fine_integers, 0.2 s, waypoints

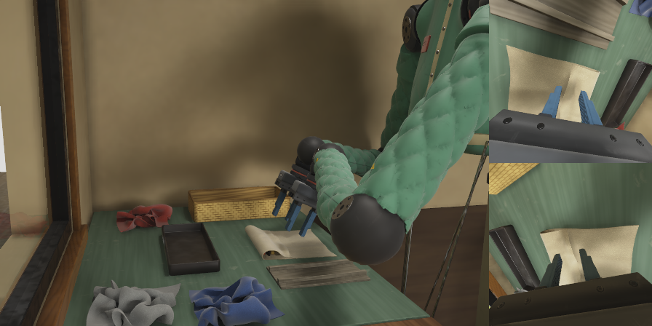R 496 -178 66, 41 10 -91, -88 -21 -43, 34. L 468 -45 65, 41 10 -90, 88 21 43, 34. Base. Camera 600 1159 467, 1 -98 -18, -100 -1 1
49643,-17805,6603,-21724,17182,-3789,3413,46805,-4545,6511,17511,22210,5021,3356,0,0,0

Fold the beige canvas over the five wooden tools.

50143,-17709,6595,-21980,17353,-3643,4913,47221,-4344,6523,17667,22435,4565,4956,-6,-2,-3
